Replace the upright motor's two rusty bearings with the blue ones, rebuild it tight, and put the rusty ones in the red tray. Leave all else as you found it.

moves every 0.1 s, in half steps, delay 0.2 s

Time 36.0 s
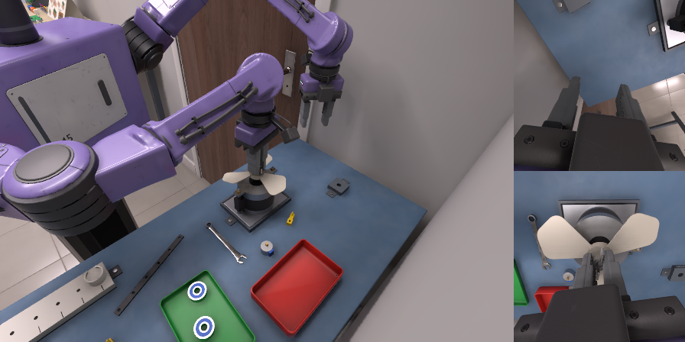C543 R498603368500600500550500586014e440556308 L536596406500600500401500486049e475513456

R500504500502334500500
R500504500502334500500
R500502500502334500500
R500502500500332500500
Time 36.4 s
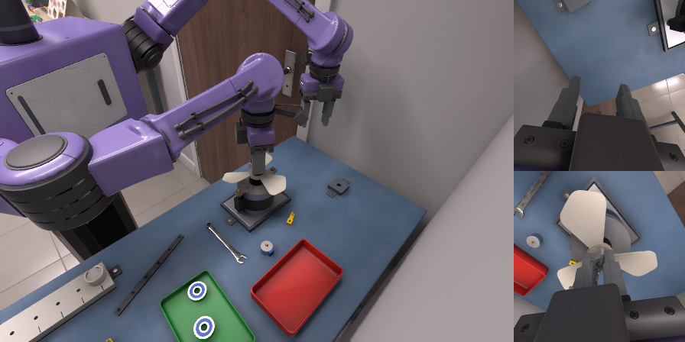C543 R498603368500600500470500595014e440553307 L536596406500600500401500486049e475513456

R500502500500332500500
R500502500500332500500
R500502500500334500500
R500502500500334502500
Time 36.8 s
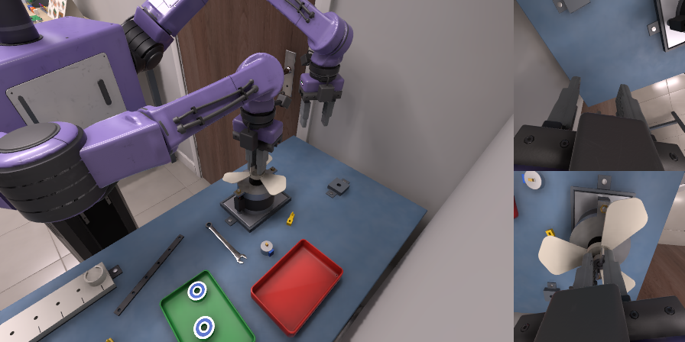C543 R498603368500600500409500541014e440549307 L536596406500600500401500486049e475513456

R500502500500334502500
R500502500500334502500
R500502500500334500500
R500502500500334500500e499492504
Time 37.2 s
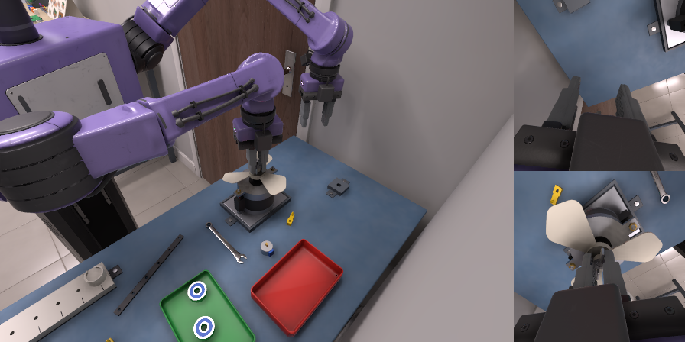C543 R498603368500600500409500460014e440546308 L536596406500600500401500486049e475513456

R500502500500334500500
R500502500500348500500
R500502500500390500500
R500502500500434500500
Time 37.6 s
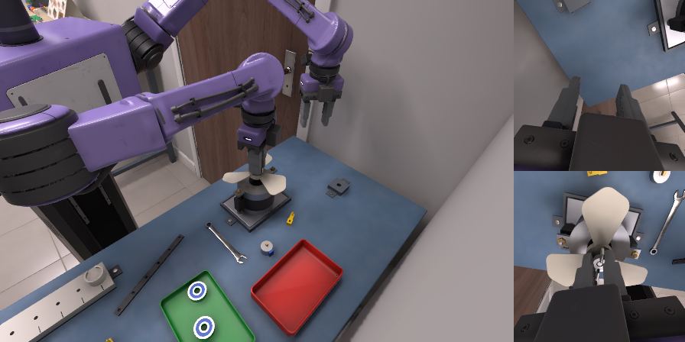C543 R498603368500600500469500405014e439544308 L536596406500600500401500486049e475513456

hold
hold
hold
hold
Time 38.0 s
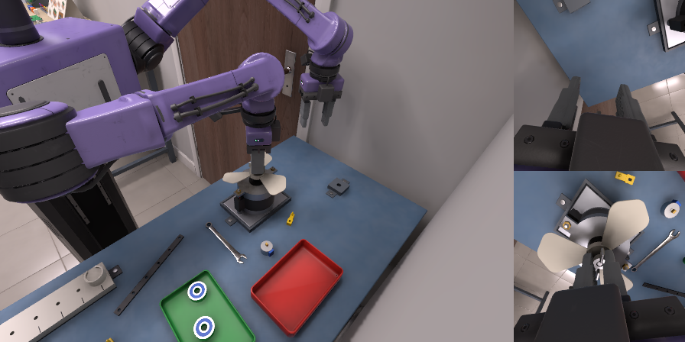C543 R498603368500600500506500400014e439543308 L536596406500600500401500486049e475513456

hold
R500502500500502500534
hold
hold
hold
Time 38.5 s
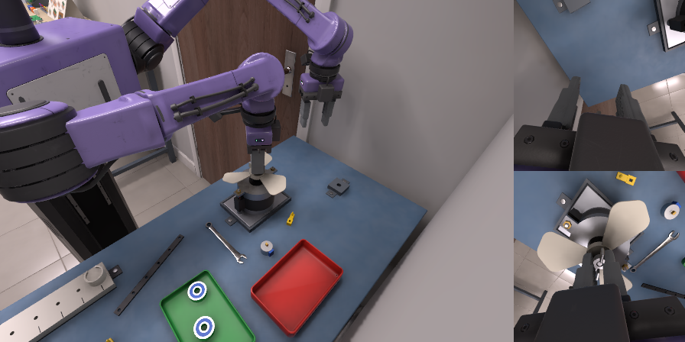C543 R498603368500600500507500400014e439543308 L536596406500600500401500486049e475513456

R498500500500514500500
R498500500500556500500
R498500500500600502500
R500500500500636502500
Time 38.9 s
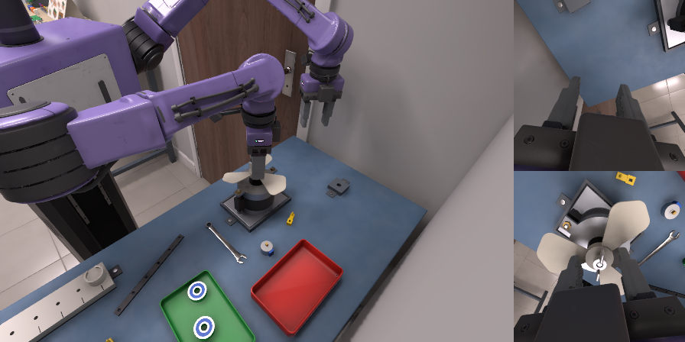C543 R498604368500600500506500400048e439543308 L536596406500600500401500486049e475513456

R500498500500654500500
R500498500498662500500
R500500500498666500500
R500500500500666500500
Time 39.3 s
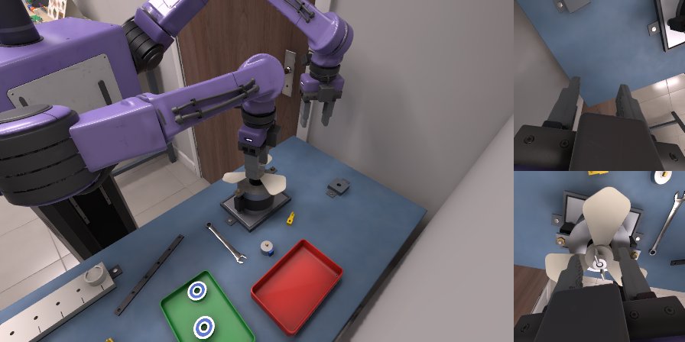C543 R498604368500600500452500412048e439544308 L536596406500600500401500486049e475513456

R500500500500666500500
R500498500500666500500e503522496
R500500498500666500500
R500500500500666500500
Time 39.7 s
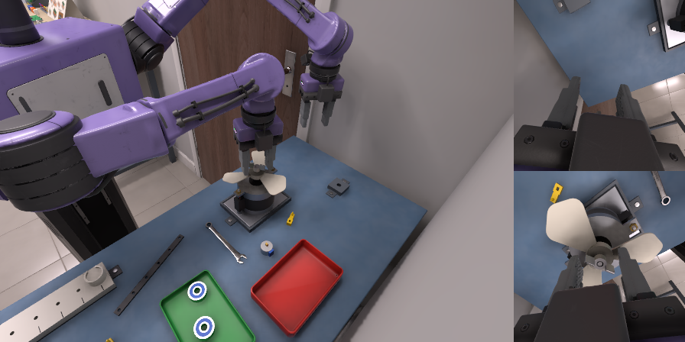C543 R498603369500600500403500477048e440546308 L536596406500600500401500486049e475513456

R500500498498666500500
R500500500498664500500
R500498500498666500500
R500498500500664500500e502530498
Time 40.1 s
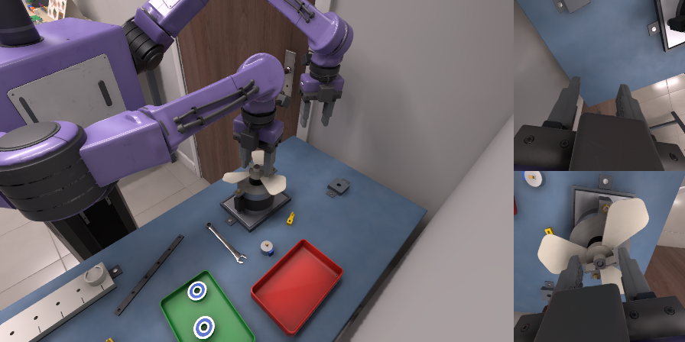C543 R498603368500600500418500557048e440549307 L536596406500600500401500486049e475514456

R498500500500666500500
R498500500500666500500
R498500500500666500500
R500500500500666500500
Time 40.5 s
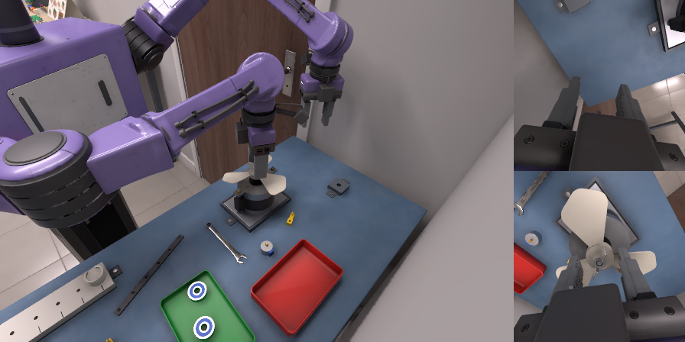C543 R498603368500600500487500599048e440553307 L536596406500600500401500486049e475513456

R500498500498666500500
R500500500500666502500
R500500500500666502500
R500500500500664500500
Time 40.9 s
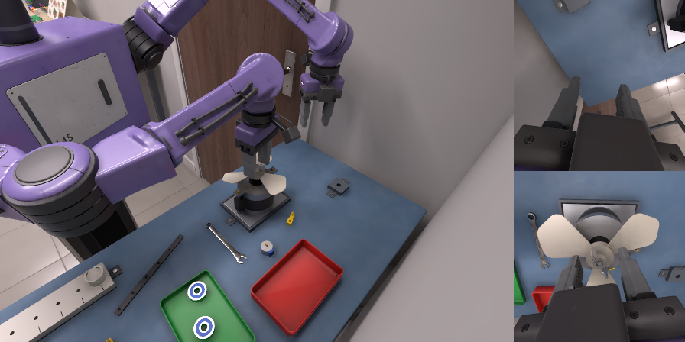C543 R498603368500600500565500576048e440557307 L536596406500600500401500486049e475513456

R500500500498664500500
R498500500498664500500
R498498500498666500500
R498500500500666500500
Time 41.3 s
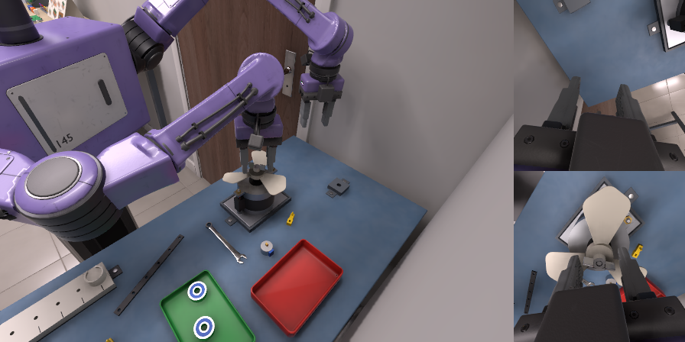C543 R498603368500600500600500503048e440561308 L536596406500600500401500486049e475513456

R500500500500666500500e498538514
R500500500500666500500
R500500500500652500500
R500500500500610500500
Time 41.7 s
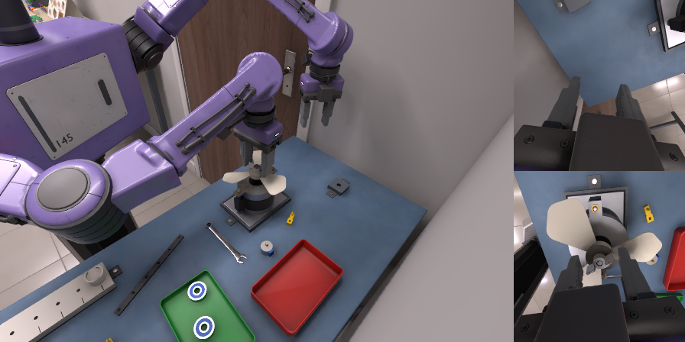C543 R498603368500600500569500427048e440566310 L536596406500600500401500486049e475513456

hold
hold
hold
hold
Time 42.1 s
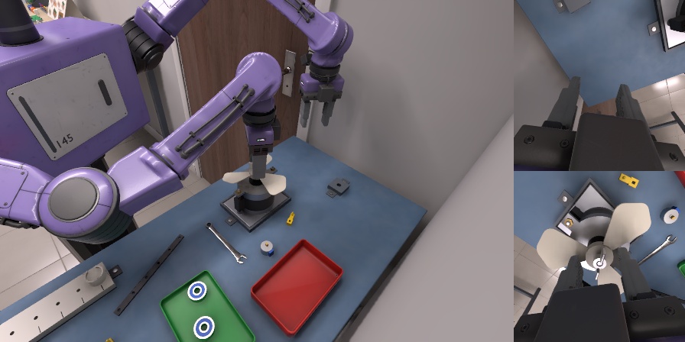C543 R498603369500600500511500401048e440570312 L536596406500600500401500486049e475513456

hold
R500500500500500500460
R500500500500500500460
R500500498500500500463
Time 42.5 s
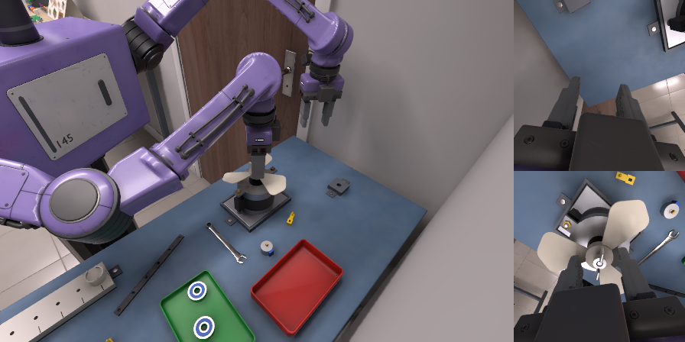C543 R498603369500600500507500400048e440571312 L536596406500600500401500486049e475513456

hold
R500500498500486500500
R500502500500444500500
R500504500500400500500
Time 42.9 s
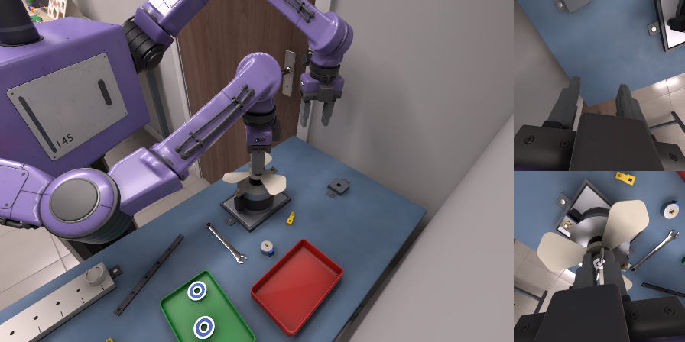C543 R498603368500600500507500400014e440571312 L536596406500600500401500486049e475513456

R500504500500364500500
R500504500500346500500
R500504498500340500500
R500504498500336500500
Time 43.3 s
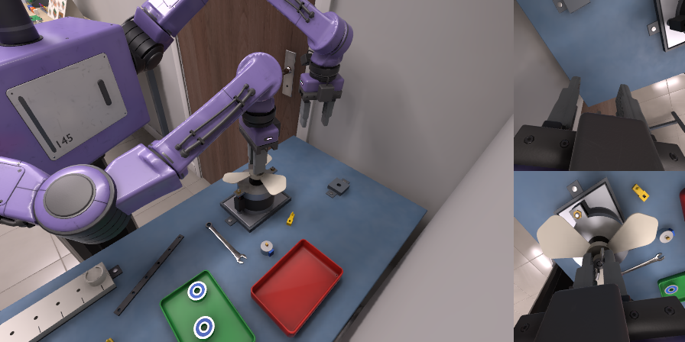C543 R498603368500600500551500414014e440568311 L536596406500600500401500486049e475513456

R500504498500336500500
R500504498500336500500e501474492
R500504498500336500500
R500504500500336500500
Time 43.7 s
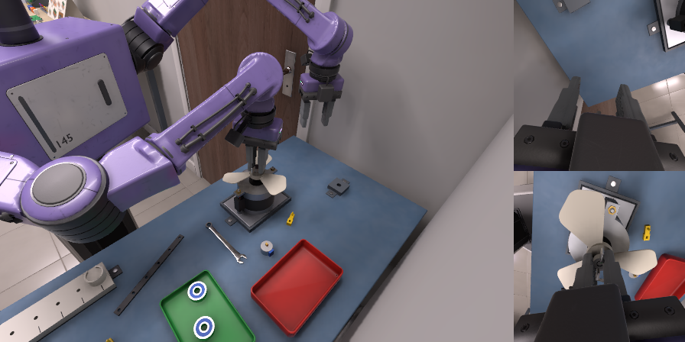C543 R498603368500600500598500478014e440563309 L536596406500600500401500486049e475513456

R500504500500334500500
R500504500500334500500
R500504500500334500500
R500504500500334500500
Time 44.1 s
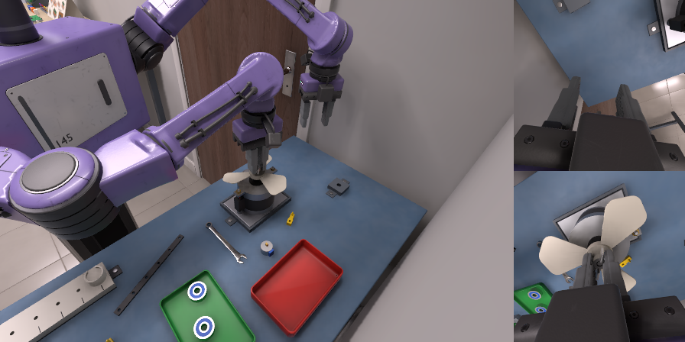C543 R498603368500600500582500557014e440559308 L536596406500600500401500486049e475513456

R500504500500336500500
R502504498500336500500
R502504500502336500500
R500504500502334502500
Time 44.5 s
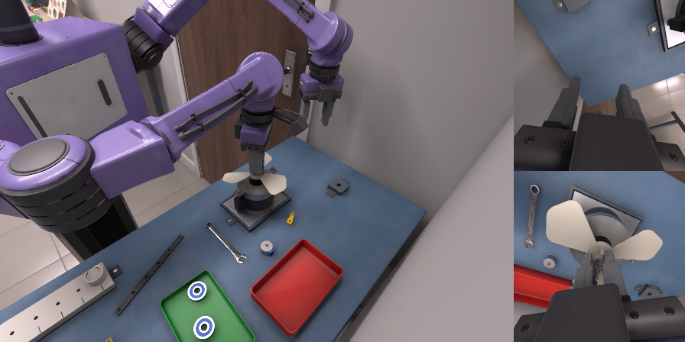C543 R498603368500600500512500599014e440554307 L536596406500600500401500486049e475513456

R500500500500334500500e498482500
R500496500500334500500
R500492500500336500500
R500490500502350500500
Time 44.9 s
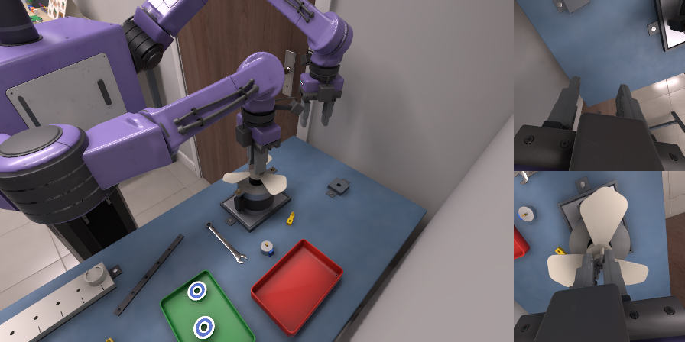C543 R498603368500600500435500576014e440550308 L536596406500600500401500486049e475513456

R500490500502390500500
hold
hold
hold
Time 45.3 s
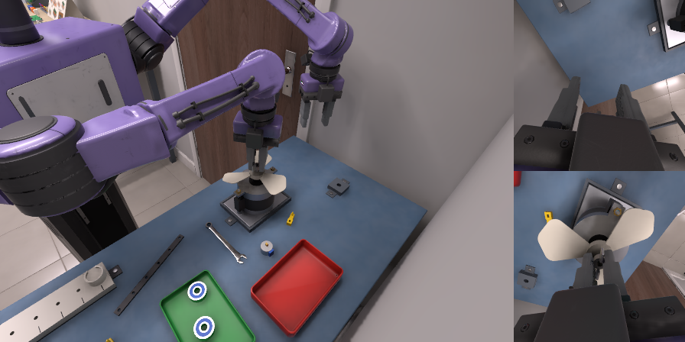C543 R498602368500600500401500514014e440547308 L536596406500600500401500486049e475513456

R500500500
hold
R500494500
R500476500
R494456499
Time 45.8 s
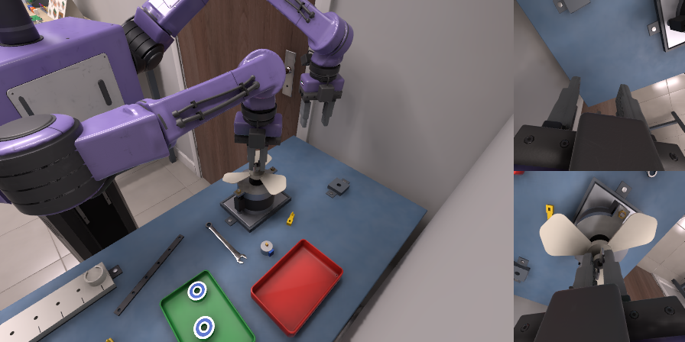C543 R498602368500600500400500507014e440547308 L536596406500600500401500486049e475513456

R476438497
R449438493 L493500493500496500500
R409464485 L474498470500486500500
R376500478 L450496442500472500500
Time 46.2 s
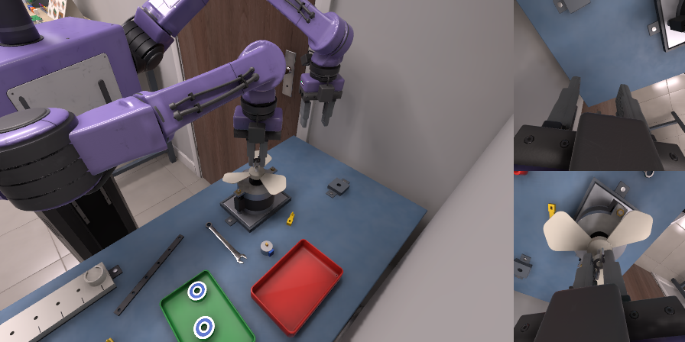C543 R497597368500600500400500507014e439544307 L537596406500600500401500486049e475513456

R356538473 L422492410500458500500
R348570472 L403492389500446500500
R352594473e468560415 L390494377500440500500e465444420
R362614476e470572429 L387498375500438500500e460448411
